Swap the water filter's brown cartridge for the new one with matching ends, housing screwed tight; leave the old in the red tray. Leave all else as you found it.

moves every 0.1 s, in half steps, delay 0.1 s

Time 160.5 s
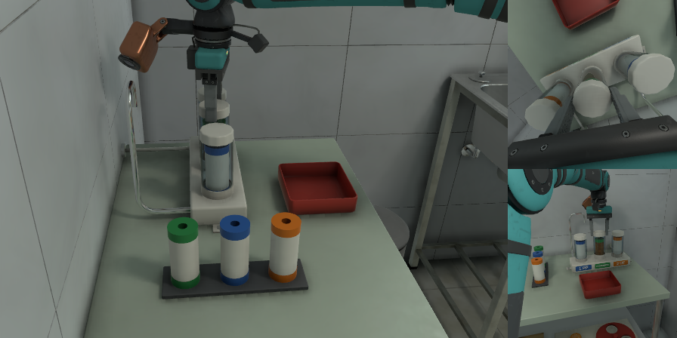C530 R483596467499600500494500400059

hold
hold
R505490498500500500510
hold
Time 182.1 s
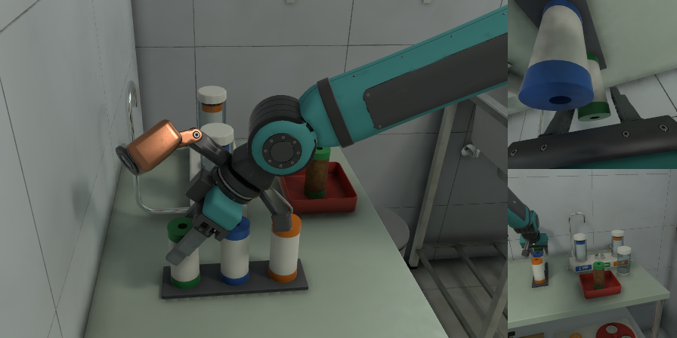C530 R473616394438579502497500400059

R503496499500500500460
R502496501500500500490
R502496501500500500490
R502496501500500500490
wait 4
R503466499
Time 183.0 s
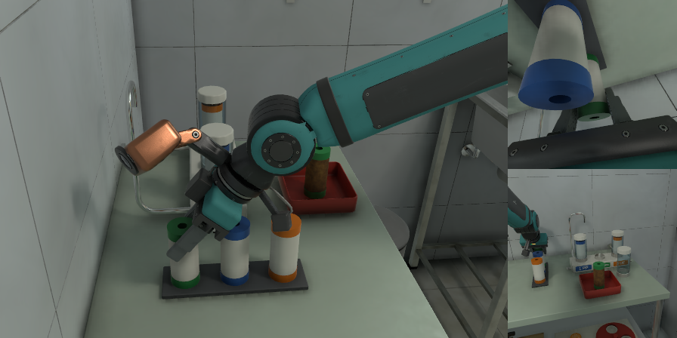C530 R473616394439579502497500400043

R503434499
R504400502
R505384504
R505374515
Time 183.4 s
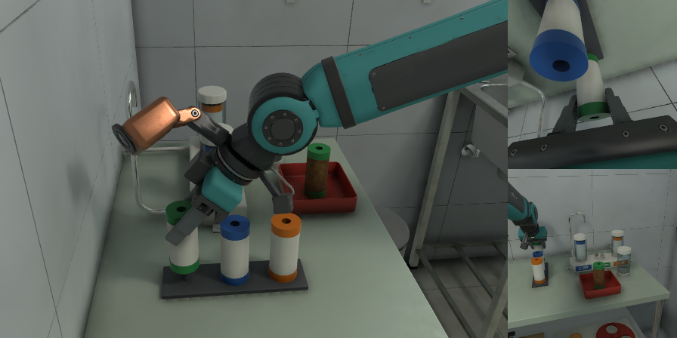C530 R473607394439579502497500400043

R506372527
R507376549499498502500
R509386571
R512402599
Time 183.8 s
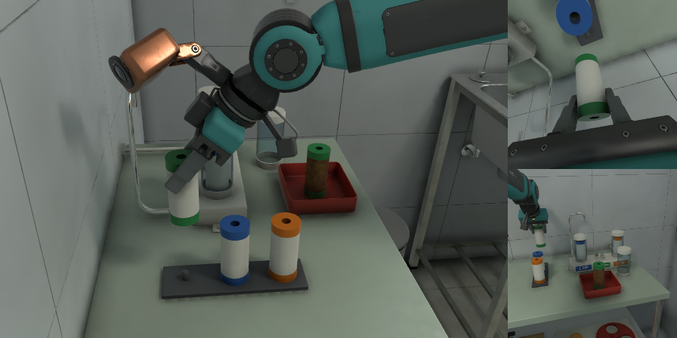C530 R473588399439579502497500400043

R515418617
R516434631
R517446640
R517454644
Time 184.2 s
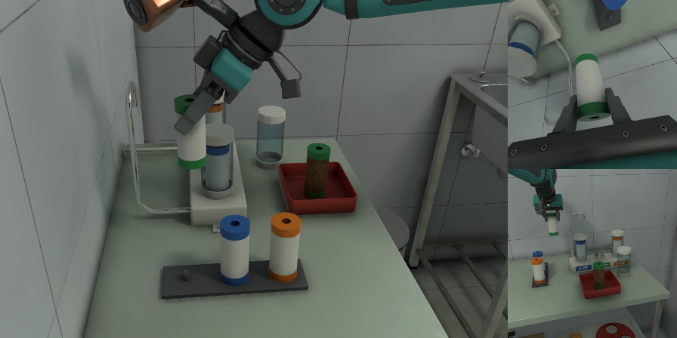C530 R475575417438579501498499400043

R518458647
R519458645
R519462645502498501500
R518476642
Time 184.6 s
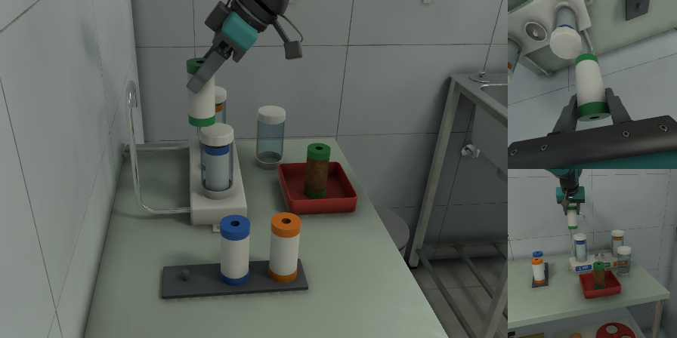C530 R477569440438579501498499400043

R516498635
R515530617
R513560592500500500500
R510586563
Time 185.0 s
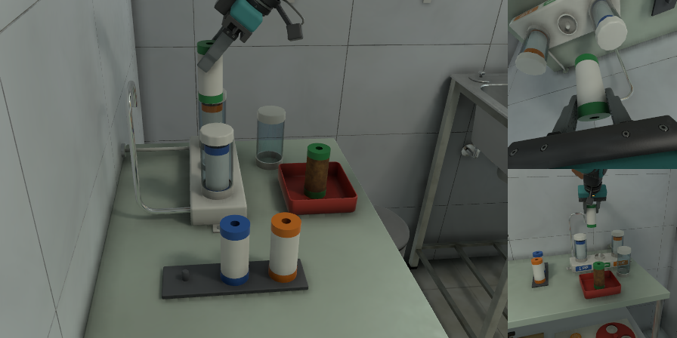C530 R479570460438578501499500400043

R508598538
R506604518
R505602509
R503596503
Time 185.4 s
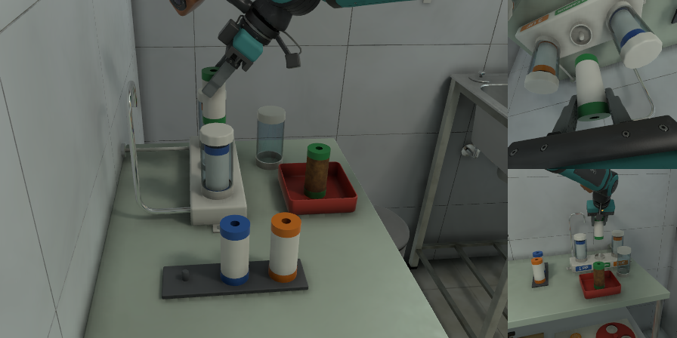C530 R480585467438578501499500400043

R502584501
R503558499
hold
hold
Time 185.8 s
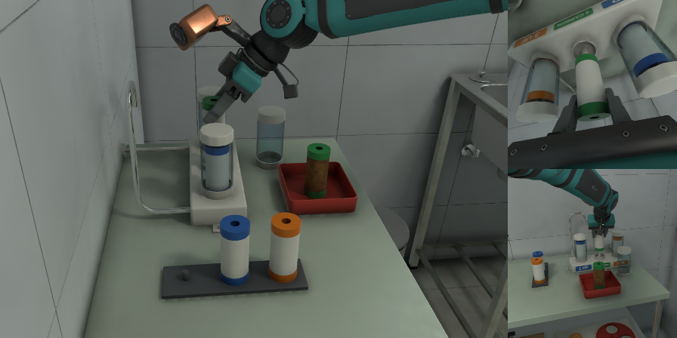C530 R480598467438579501499500400043

R504500500
hold
hold
R502508501
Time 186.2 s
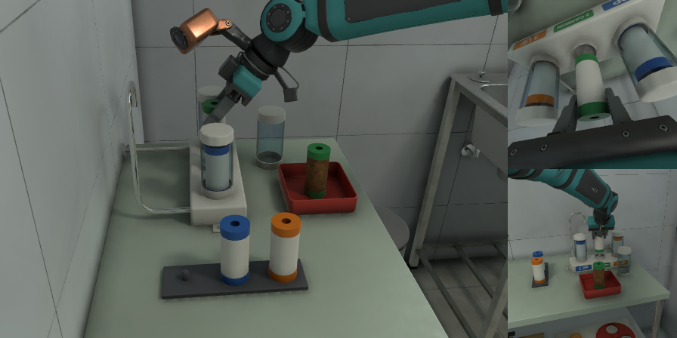C530 R480599467438579501499500400043

R502520501
R502530501
R502532501
R502534501
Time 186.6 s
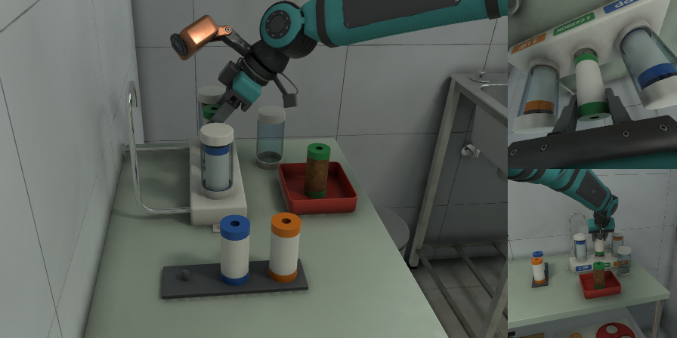C530 R480603467438579501499500400043

R502534501
R503528499
hold
hold
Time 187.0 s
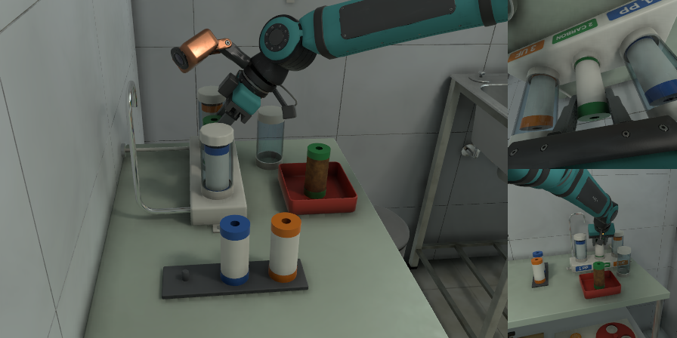C530 R480608467438579501499500400043

hold
hold
R502500501500500500516
hold
hold
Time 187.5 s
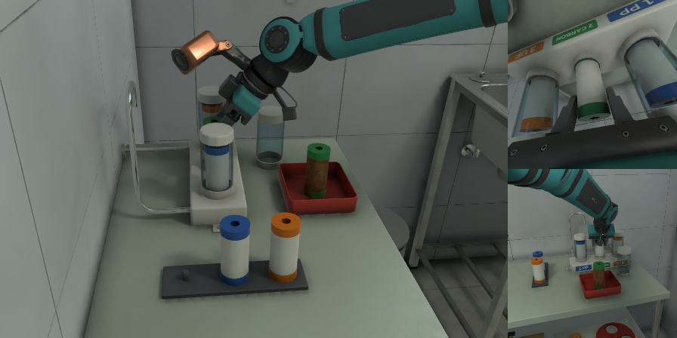C530 R480609467438579501499500400057

hold
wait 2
R520478500499500491500
R539458499499500482500
R562436502499500471500
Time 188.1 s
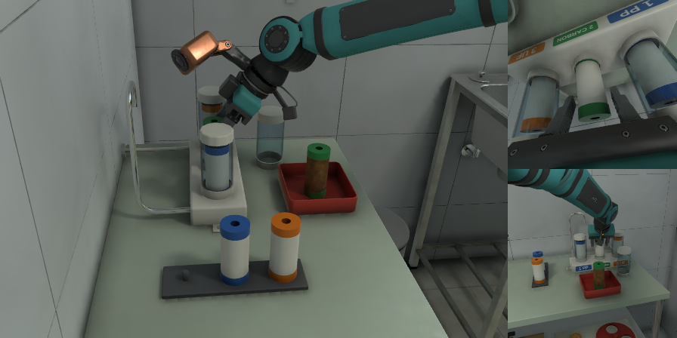C530 R480609467439579501499500400059

R575430508500502463500
R579438525500502459500
R579454540500502454521
R575472558498502454500
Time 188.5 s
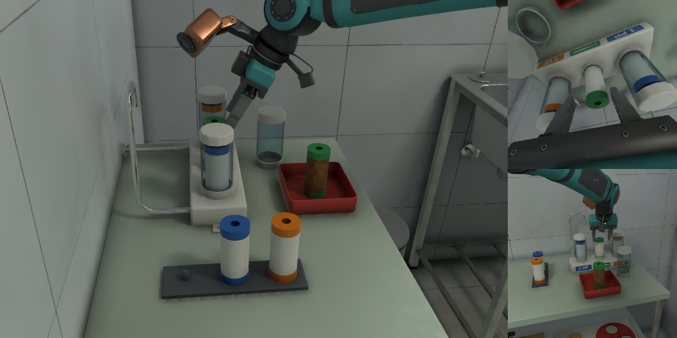C530 R492598469456590501498500400059

R573486568499502452500
R573492574499502452500
R572496576498502454500
R565496571499502456500
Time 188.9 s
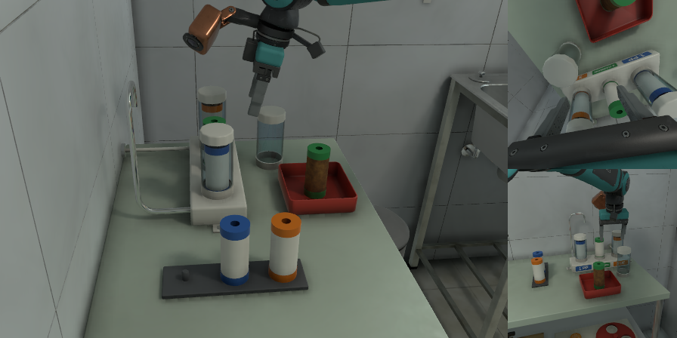C530 R503596479480598500498500400080

R558496562499502462500
R539498541498502473500
R523498523
hold
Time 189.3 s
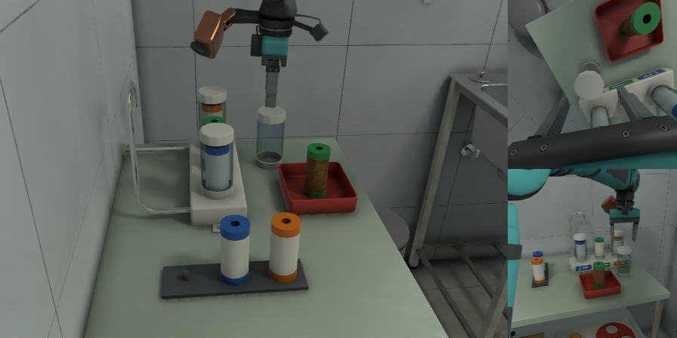C530 R511596488498600500496500400080

R505498504501500498500
hold
hold
R503512499
R503528499
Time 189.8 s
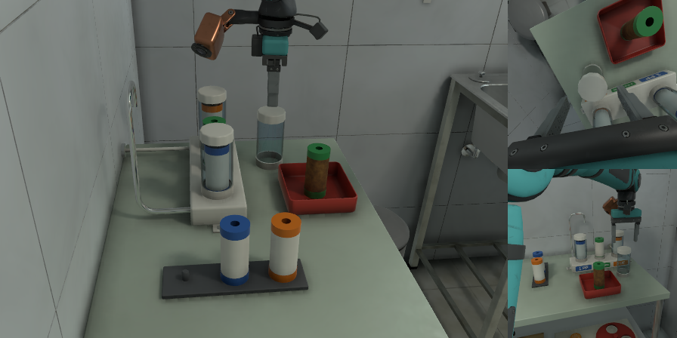C530 R511596489500600500496500400080

R503542499
R502548501
R503550499
R502544501
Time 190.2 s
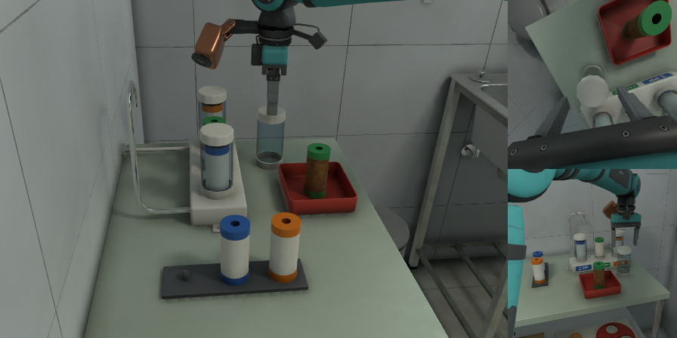C530 R511601489500600500496500400080

R503530499
hold
hold
hold
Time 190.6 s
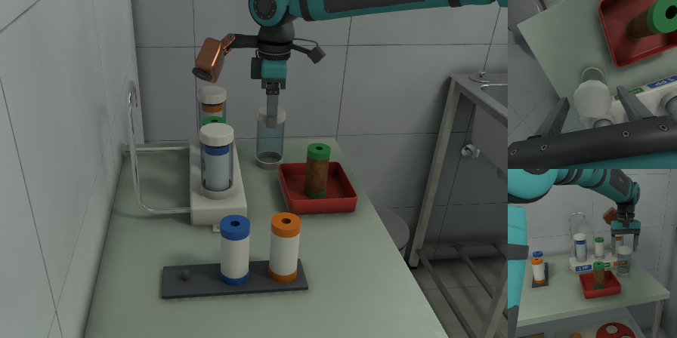C530 R511608489500600500496500400080

hold
R502498501500500500460
R502498501500500500460
R502498501500500500460
R503498499500500500490
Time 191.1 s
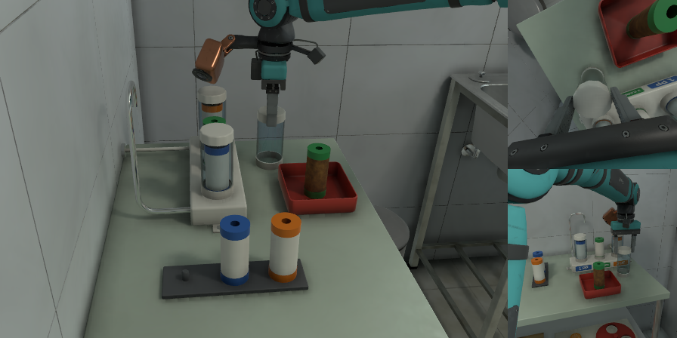C530 R511608489500600500496500400059

R503498499500500500490
R503498499500500500490
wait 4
R503472499
R501444498
R494412493
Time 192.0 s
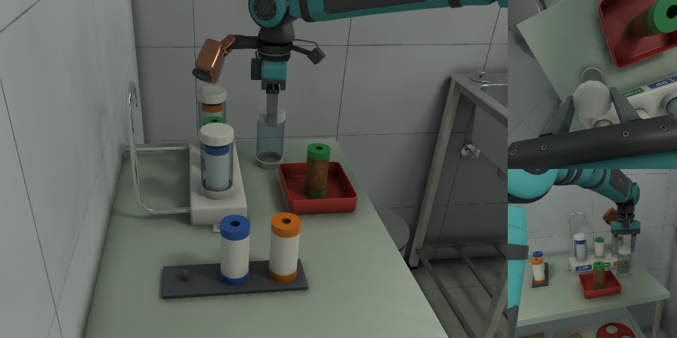C530 R511607489500600500496500400059

R484394487
R470388474
R457388464
R447390456500502500500
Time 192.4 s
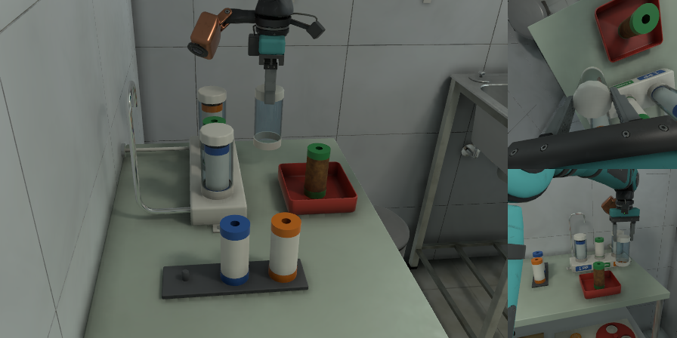C530 R510595488500600500496500400059

R442390452
R439396450
R434406446
R427434443
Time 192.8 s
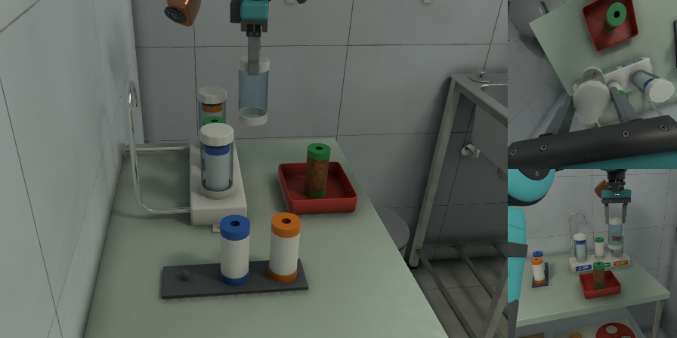C530 R501578481500600500496500400059

R424462439
R428488443500502500500
R439500450
R460504466
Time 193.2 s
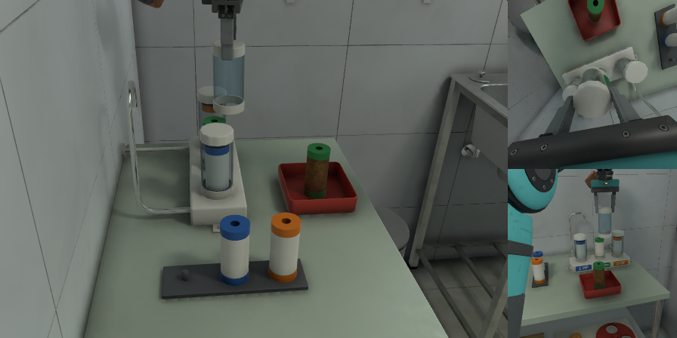C530 R488568471501600500495500400059

R480502481499500502500
hold
hold
hold
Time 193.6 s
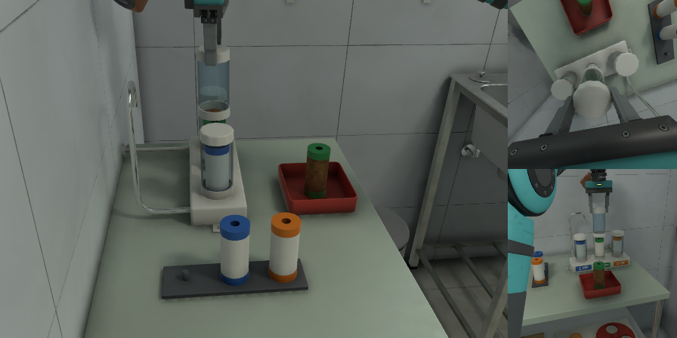C530 R483569467500600500495500400059

R502512501
R504530502
R504560502
R504584500
